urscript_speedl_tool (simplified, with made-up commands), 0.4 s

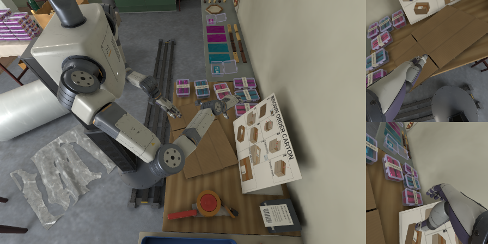R 223 751 589, 45 89 8, 51 -33 80, 85, tips 15 -3 124, 21 96 125, 4 97 125, -12 97 122, -28 98 106. L -158 826 603, -29 93 -23, -94 -32 -10, 30, tips 56 -104 75, 27 -144 97, 4 -154 102, -18 -145 98, -40 -120 89. Base. Camera 1719, -4 82 56, 100 5 0

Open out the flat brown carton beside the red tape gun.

right: speedl(in_tool([0.012, -0.037, 0.051, 0.90, 0.37, 0.57]), a=5)
right: rq_move(29)
right: set_thumb([0.000, 0.000, 0.000])
right: set_index([0.000, 0.000, 0.000])
right: set_middle([0.000, 0.000, 0.000])
right: set_ring([0.000, 0.000, 0.000])
right: set_little([0.000, 0.000, 0.000])
left: speedl(in_tool([0.100, 0.069, 0.045, 0.06, -0.06, 0.05]), a=5)
left: rq_move(175)
left: set_thumb([0.000, 0.000, 0.000])
left: set_index([0.000, 0.000, 0.000])
left: set_middle([0.000, 0.000, 0.000])
left: set_ring([0.000, 0.000, 0.000])
left: set_little([0.000, 0.000, 0.000])
set_base([0.000, 0.000, 0.000])
